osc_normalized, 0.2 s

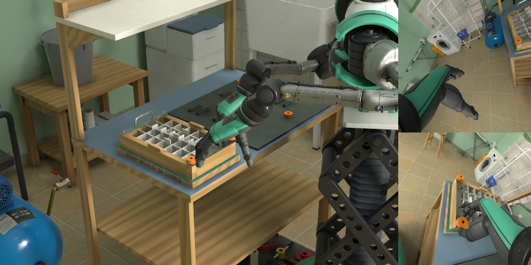R 407 -2 896, -1 0 -100, 81 58 0, 22, tips 14 27 124, 24 66 125, 6 64 125, -10 40 62, -21 40 56. L 336 449 1069, 0 0 -100, -100 0 0, 96, tips 15 12 123, 21 -106 124, 4 -106 125, -13 -107 122, -28 -104 102. Base. Camera 88 1728 1833, 21 -86 -47, -97 -22 -3

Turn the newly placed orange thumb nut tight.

[0.005, -0.003, 0.001, 0.002, -0.001, -0.712, 0.84, 0.001, 0.007, -0.003, 0.000, 0.000, 0.000, 0.001, 0.006, -0.001, 0.000, 0.000, -0.011, -0.003, -0.001, -0.007, 0.000, 0.000, 0.000, 0.000, 0.000, 0.000, -1.00, 0.000, 0.000, 0.000, 0.000, 0.000, 0.000, 0.000, 0.000, 0.000, 0.000, 0.000, 0.000, 0.000, 0.000, 0.000, 0.000, 0.000, 0.000]
